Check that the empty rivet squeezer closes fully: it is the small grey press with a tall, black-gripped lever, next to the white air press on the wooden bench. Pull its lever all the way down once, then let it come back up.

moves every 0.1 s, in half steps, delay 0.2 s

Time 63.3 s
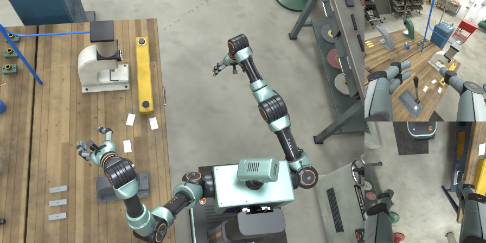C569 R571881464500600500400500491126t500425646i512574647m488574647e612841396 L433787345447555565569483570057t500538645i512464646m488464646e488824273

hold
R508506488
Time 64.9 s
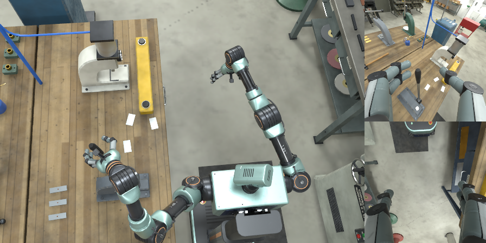C569 R571903465499600502400499491126t500425646i512574647m488574647e612862396 L433812345447555565569483570057t500538645i512464646m488464646e487847273

R514568483e486562500 L503546497e473560508
R515568484e486562500 L506546497e473560508
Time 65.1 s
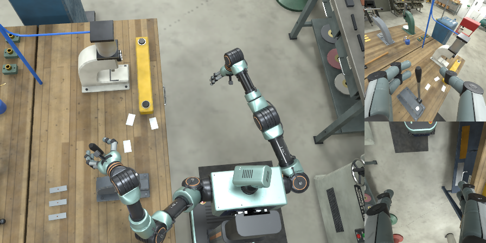C569 R570908465499600502400499491126t500425646i512574647m488574647e612867396 L433817345447555565569483570057t500538645i512464646m488464646e487852273

R515566484e486560500 L506544497e476558508
R514562483e486560500 L504542498e478556509
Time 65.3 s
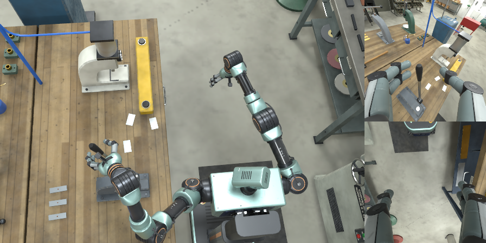C569 R570913465499600502400499491126t500425646i512574647m488574647e612872396 L433822345447555565569483570057t500538645i512464646m488464646e486857273

R514562483e486558500 L504542498e476556511
R512564484e486560500 L504544496e476558508
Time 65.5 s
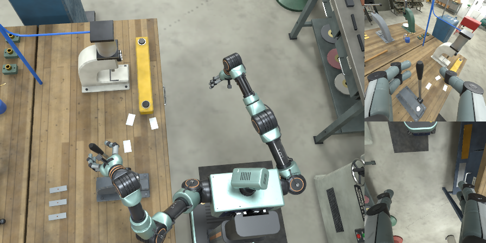C569 R571918465499600502400499491126t500425646i512574647m488574647e612877396 L433827345447555565569483570057t500538645i512464646m488464646e486862273

R512562484e486558500 L504544496e476556508
R512560484e486558500 L503542497e476556508
